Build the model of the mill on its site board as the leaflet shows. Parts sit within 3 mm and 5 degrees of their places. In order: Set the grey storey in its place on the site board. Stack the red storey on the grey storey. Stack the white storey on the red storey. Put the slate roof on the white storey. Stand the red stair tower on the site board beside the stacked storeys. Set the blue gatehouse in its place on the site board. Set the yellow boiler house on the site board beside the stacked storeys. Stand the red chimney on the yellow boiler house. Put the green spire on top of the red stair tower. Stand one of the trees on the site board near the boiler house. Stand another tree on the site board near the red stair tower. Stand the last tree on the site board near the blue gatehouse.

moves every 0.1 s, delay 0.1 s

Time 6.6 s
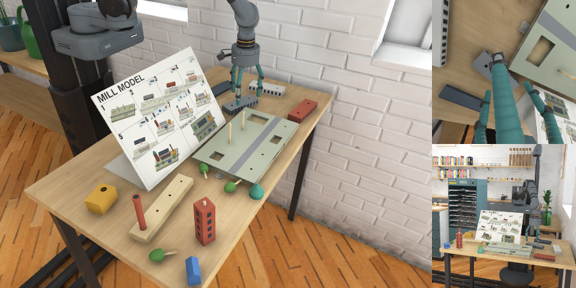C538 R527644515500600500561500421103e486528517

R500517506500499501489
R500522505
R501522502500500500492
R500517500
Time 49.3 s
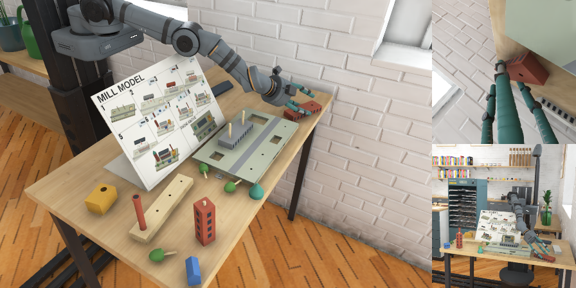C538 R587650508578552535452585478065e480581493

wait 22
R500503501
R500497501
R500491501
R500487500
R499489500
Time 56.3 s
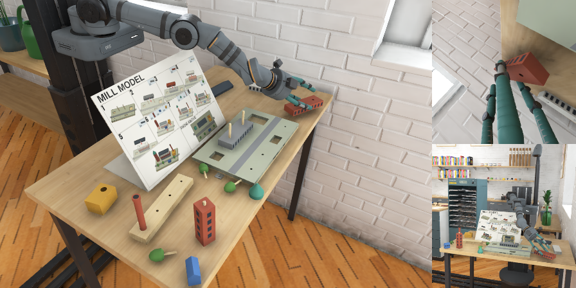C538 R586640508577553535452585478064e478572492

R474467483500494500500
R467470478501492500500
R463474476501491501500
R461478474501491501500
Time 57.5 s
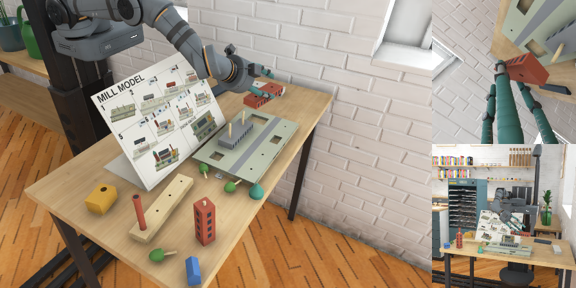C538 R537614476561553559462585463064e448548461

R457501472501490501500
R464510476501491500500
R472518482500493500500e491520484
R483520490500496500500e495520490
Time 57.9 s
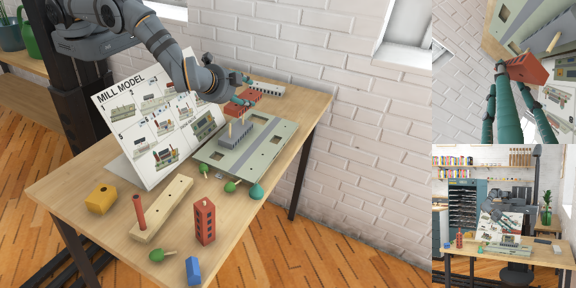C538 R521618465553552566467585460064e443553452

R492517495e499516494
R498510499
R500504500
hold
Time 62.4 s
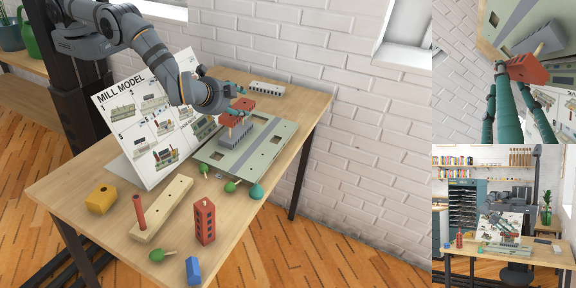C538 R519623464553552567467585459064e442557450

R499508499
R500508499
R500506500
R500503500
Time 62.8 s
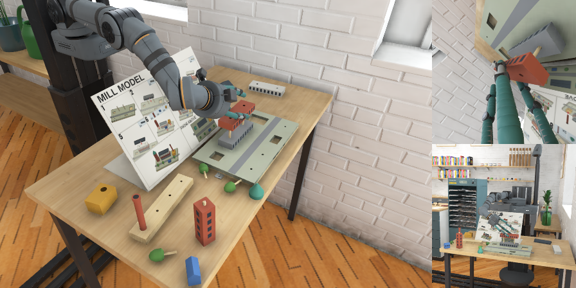C538 R519626464552552568467585459064e443560450

hold
hold
hold
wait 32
R500509500
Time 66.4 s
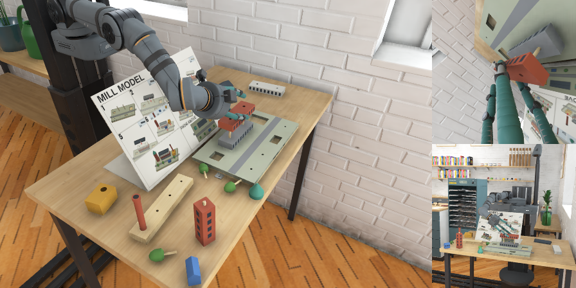C538 R519626464552552567467585459064e443560450

R500518500
R500521500
R500520501500500501500
R500516500
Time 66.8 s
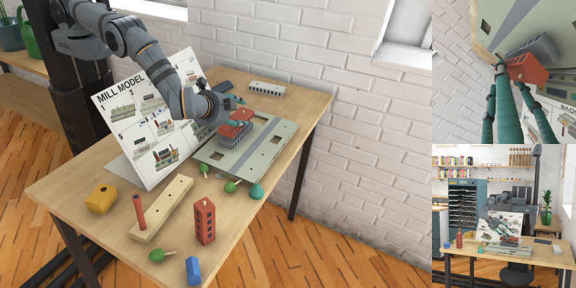C538 R519634464551552568467585459064e444566450

R500512500500500500500
R500509500
R500506500
R500502500
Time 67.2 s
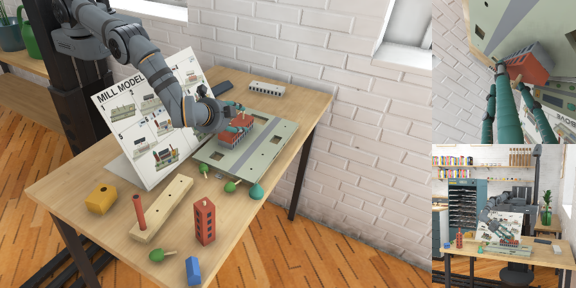C538 R519638464552552568467585460064e445570450

hold
R500502500
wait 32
R500501500500500500511
R501500501
R501499501
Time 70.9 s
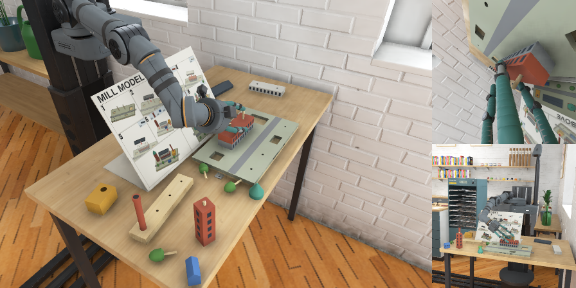C538 R519638464551552568467585459066e445570450

hold
hold
hold
R496489495
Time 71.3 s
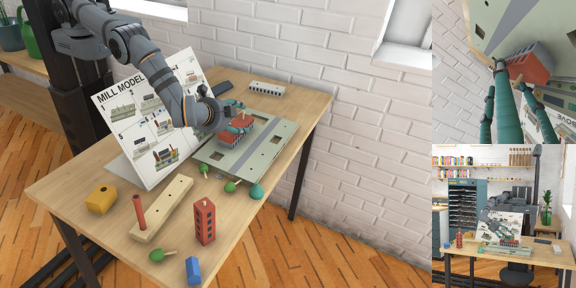C538 R519638464552552568467585459075e445569450

R493477490500501500500
R496465489499504501500
R504460495499507501500
R517464510498511501500
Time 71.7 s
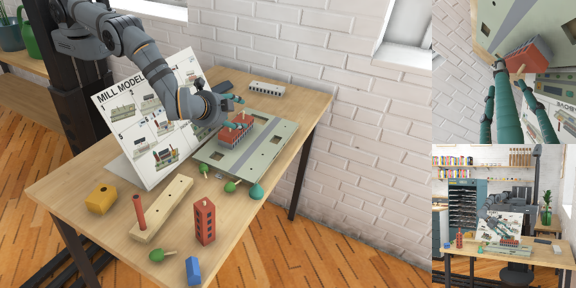C538 R518627461554553565465585460075e441556449

R528474524498515502513e495460529
R532482534498518502500
R530488537498519502500
R527493540498518502500
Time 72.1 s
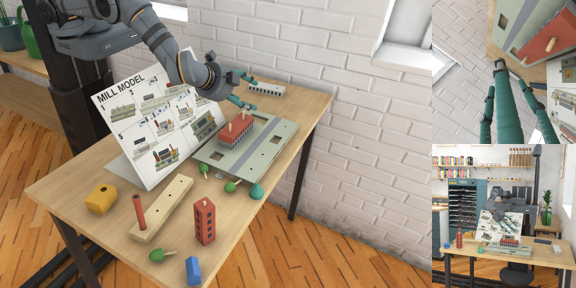C538 R530616472566557549454582467083e440540464

R526497542499518502500
R525499545499519503500
R523501546498519503500
R520503548498518503500
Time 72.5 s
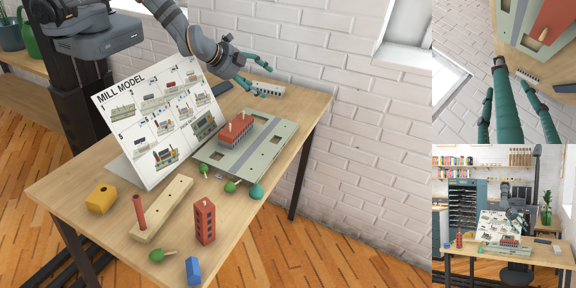C538 R541615490574560528443580480088e441534485

R517505549499518503500
R516507549499518502500
R514509550499517502500
R512510551499517503500
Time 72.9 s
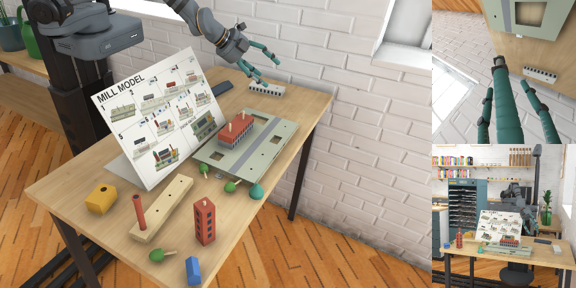C538 R548618511576564507436577495088e442539507

R510512551500517503500
R509515550500517502500
R507517549500517502500
R505519549500516502500
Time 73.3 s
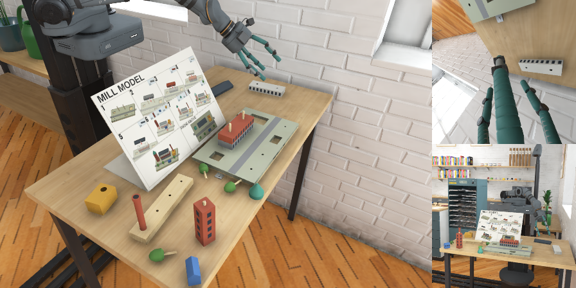C538 R551623532572568488433573512088e449550526

R505523547500516501500
R505527540500514501500
R505529531500511501500
R506525517500507501500
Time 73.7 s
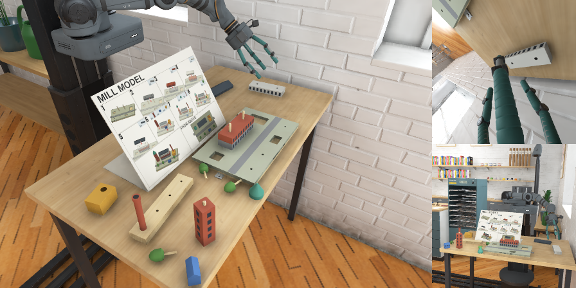C538 R553634551565571473435571527088e460561542

R506518506
R503508500
R501502500e499509498
R500500500e499507499
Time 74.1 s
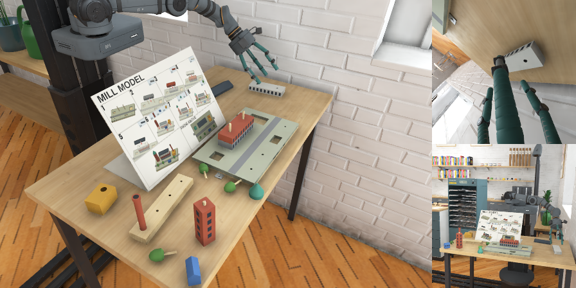C538 R555640554564571470436570530088e463566545

hold
hold
hold
hold
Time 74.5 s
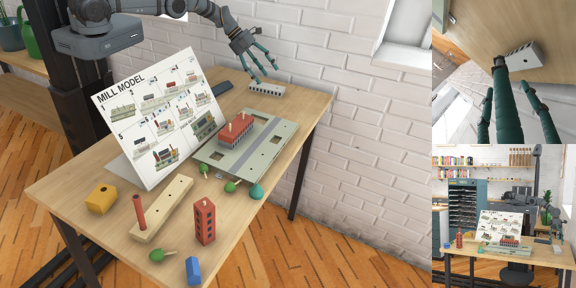C538 R555640554564571470436570530088e463567545

R503508499500501500496
R506517499500502500489
R509521497
R510519496500500499492
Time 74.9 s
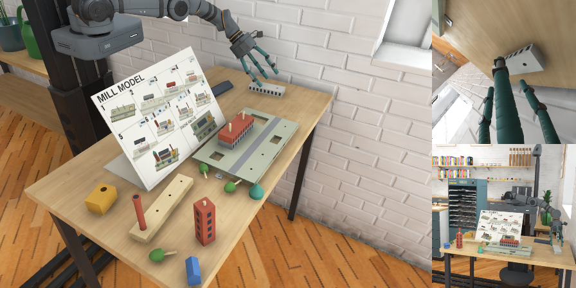C538 R557646554563571469436570531077e466571546

R508515496
R505510498500500500492
R502505499500500500500
R499503500
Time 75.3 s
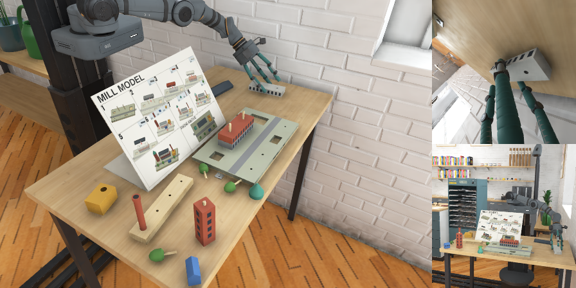C538 R560651552563571469436571531066e468574546

hold
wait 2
R500500500500500500488
hold
hold
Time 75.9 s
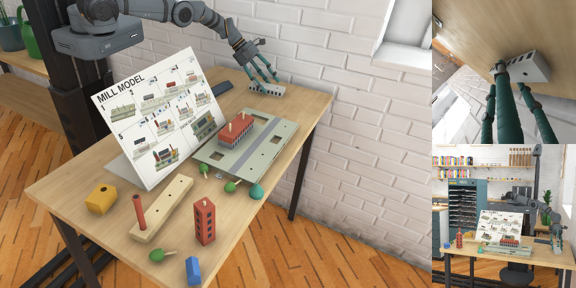C538 R559651553564571469436571531066e468575546

hold
hold
hold
hold
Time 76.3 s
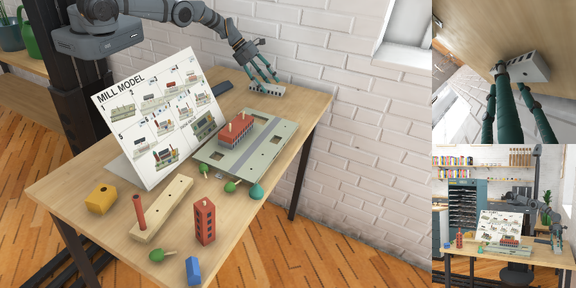C538 R559651552564571469436571531063e468575546

hold
hold
hold
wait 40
R500496500
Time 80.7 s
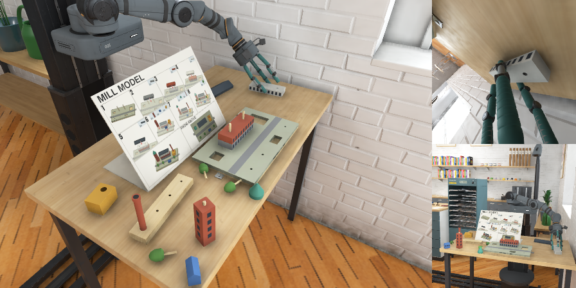C538 R559651552564571469436571531063e468575546

R500490500
R500486500
R499488500e498494499
R499492500
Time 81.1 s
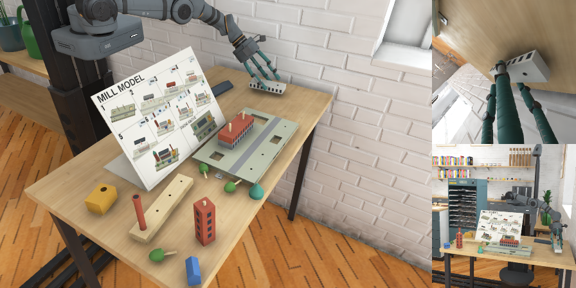C538 R559647552563571469436571531063e467572545

hold
hold
hold
hold
hold
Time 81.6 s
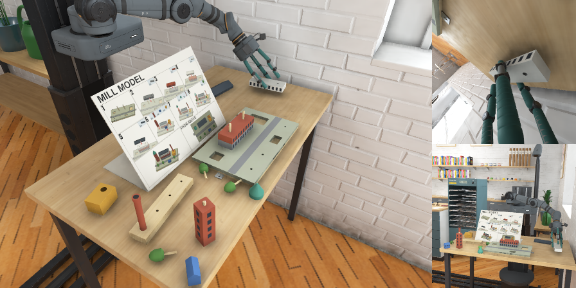C538 R559646552564571469436571531063e467571545

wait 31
R499488496500498500500
R496477490500494500500
R490473478500489500500
R486476468500484500500
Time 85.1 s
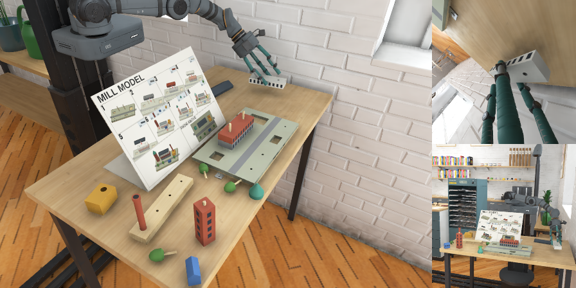C538 R557638548566570474434571525063e461564539

R484481463501482500500e466473457
R483486462501481501500
R483489461500481501500
R483489460500481501500
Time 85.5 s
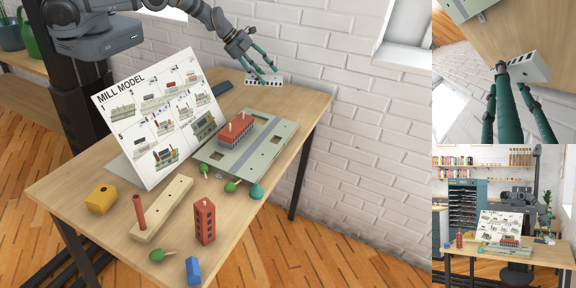C538 R550631531571570494430571506063e448552521

R483490459500481501500
R483490458500481500500
R482491458501481500500
R481491458501481501500
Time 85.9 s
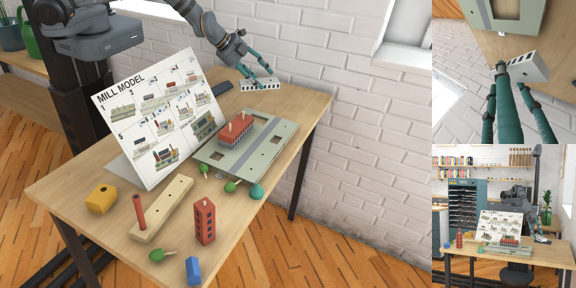C538 R543626513571570514432572486063e445538502

R481491459500480501500
R481491459500480501500
R481491460500481501500
R481492460500481501500
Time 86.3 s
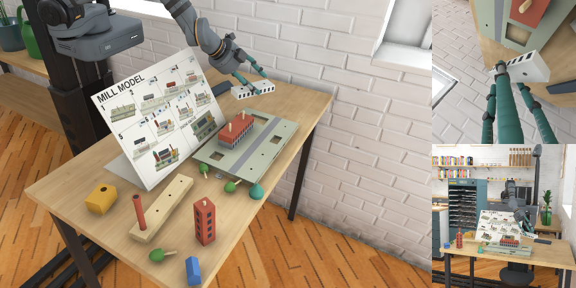C538 R534622496563570533438572467063e447529483

R481492459501481501500
R482493459501481501500
R482495459500481500500
R482497461500481500500
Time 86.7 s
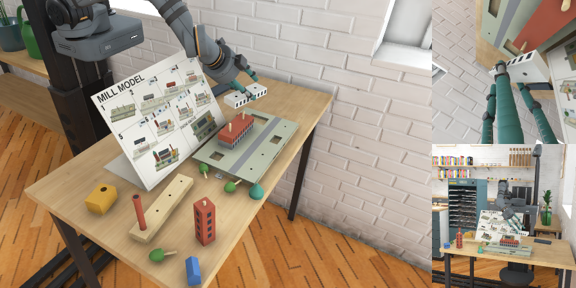C538 R526618479551570550450572452063e448532466

R483503464500483500500
R486510469500485501500
R491515480500490500500
R496516491499496500500
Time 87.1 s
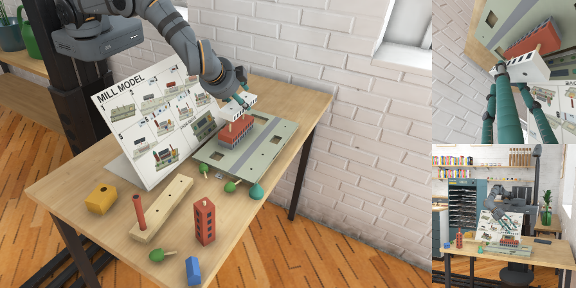C538 R520622465538570561461572442063e451544455

R499510499499499500500
hold
hold
hold
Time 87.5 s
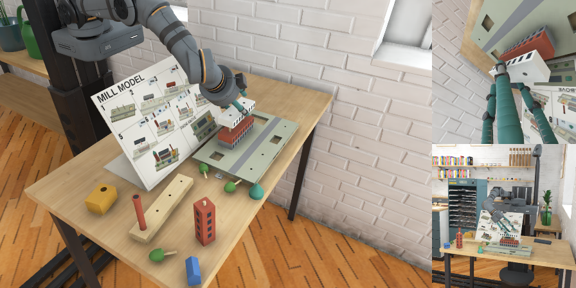C538 R520624465538570560462571441063e452546455

hold
hold
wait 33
R500504500
R500508500
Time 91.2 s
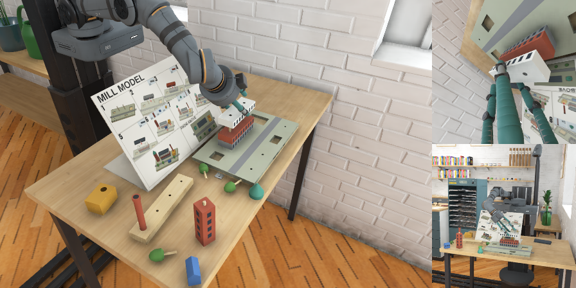C538 R520625465538570560462571441063e452547455

R500508500
R500505500
hold
hold
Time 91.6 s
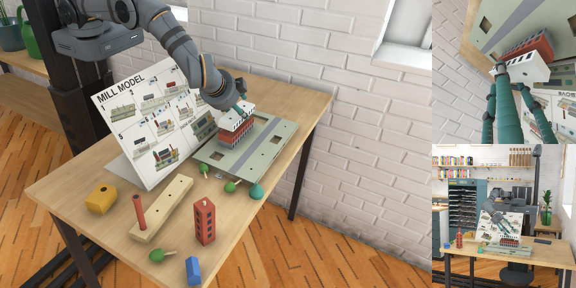C538 R520627465538570560462571441063e452548455

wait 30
R500501500
R500507500
R500512500
R500513500
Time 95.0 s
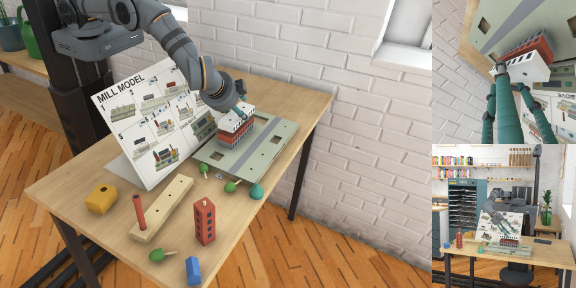C538 R520630465538570561462571441063e453550454

R500510500
R500507500
R500505500
R500503500
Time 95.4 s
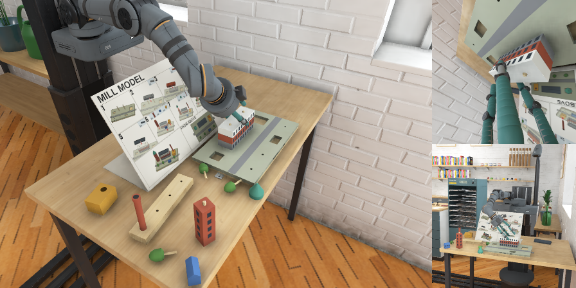C538 R520634465538570561462571441063e453553454

hold
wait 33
R500500500500500500511
R501499501
hold
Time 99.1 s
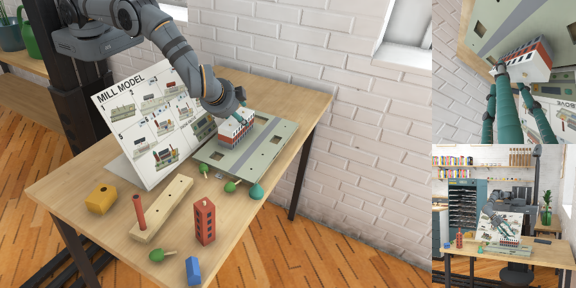C538 R520634465538570560462571441067e453553454

hold
hold
R497489494
R493477490
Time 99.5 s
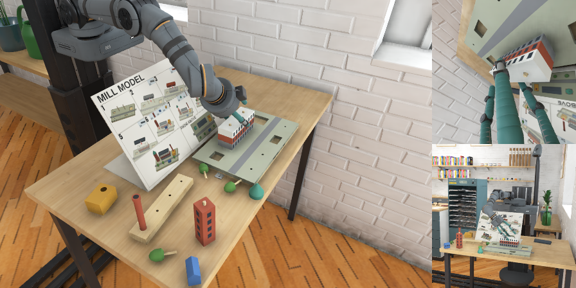C538 R520633466538570561462571441074e453551454

R489465494501501500500
R488459506501502500500
R490460523501503499500
R493466538501504499500
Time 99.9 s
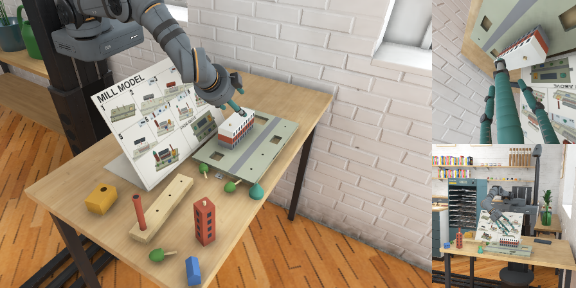C538 R516618465540570560461572443074e446536456

R495470545502505499500
R495471545502505500528
R495472545502504500500
R495472545502504499500
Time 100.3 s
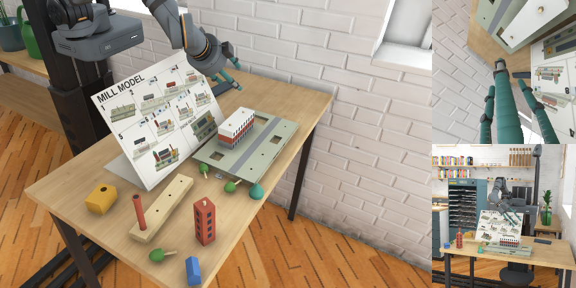C538 R513604484546568557457573447078e438518469

R495472546502504499500e478474530
R494474546502504499500e479477529
R494481549502505499500
R495490551502505499500
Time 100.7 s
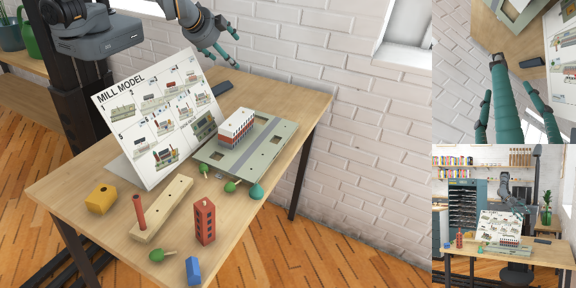C538 R511593504551566555455575452102e429507483

R496499553502505499500
R495504553501505498500
R494509551501505498500
R493513550502505499500
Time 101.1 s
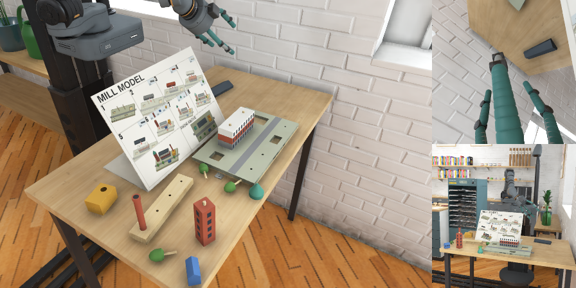C538 R509593527557564551453577457102e425504496

R494522546502505499500
R495530542501505499500
R496538536501504499500
R497544529501503499500e512532525
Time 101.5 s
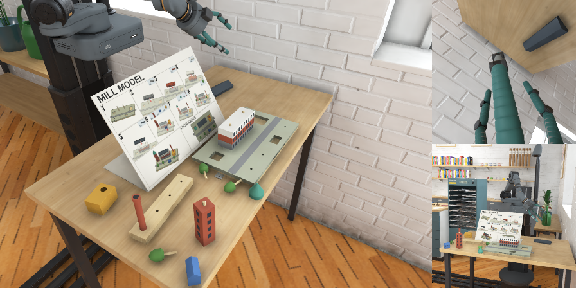C538 R506604547561563548451578462102e426513509

R499548518e520535517
R500550509501501499500e522538511
R501547504e522537507
R500541501e523532503
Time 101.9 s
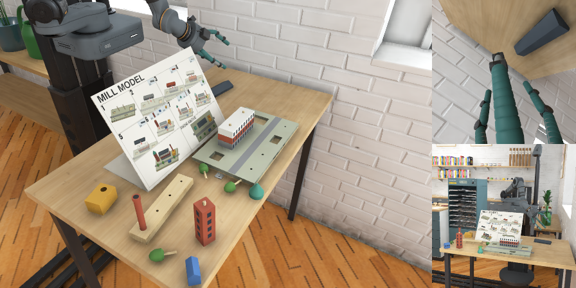C538 R505625554563562547450578463102e434528515

R501532499
R502523499
R501511500
hold
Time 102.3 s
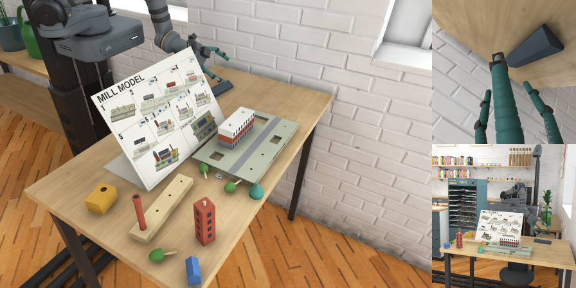C538 R506638554563561547450579464102e440537515

hold
hold
hold
hold
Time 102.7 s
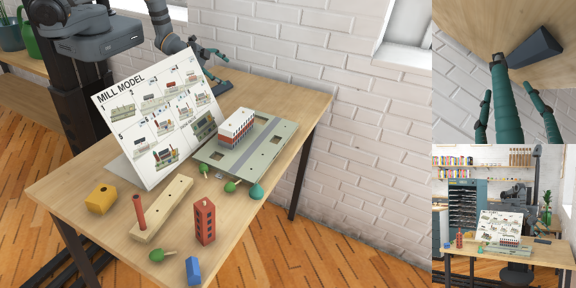C538 R506638554563561547450579464102e440537516

R498509498499502500496
R496518497499504500488
R497522498500503500500
R499522499500501500492
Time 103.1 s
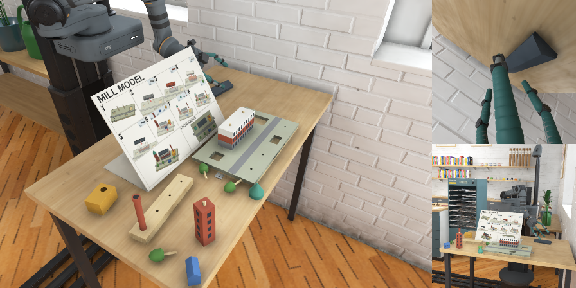C538 R504644553565562544449579465090e440542517

R500518499
R500512499500501500492
R499506499
R498503499500500500487
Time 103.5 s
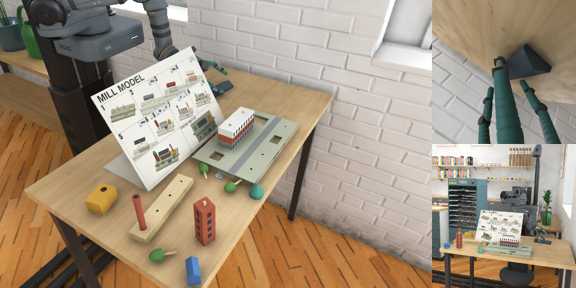C538 R504650553565562544449579465079e441547518

R498501499
R498501498
hold
hold
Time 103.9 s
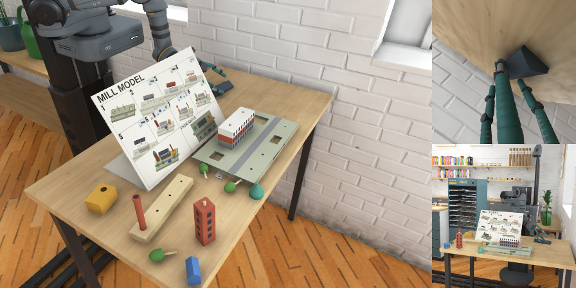C538 R504650552565561544449579465071e441548517

hold
R500501500500500500487
hold
hold
hold
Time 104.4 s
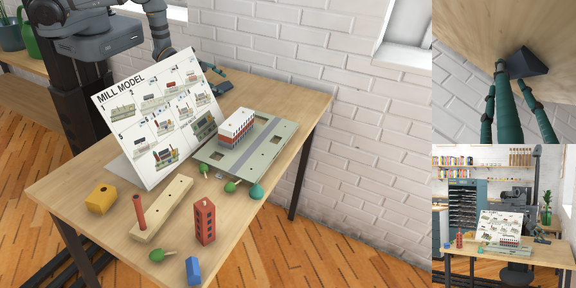C538 R504650552566561544449579466070e441548517

hold
hold
hold
hold
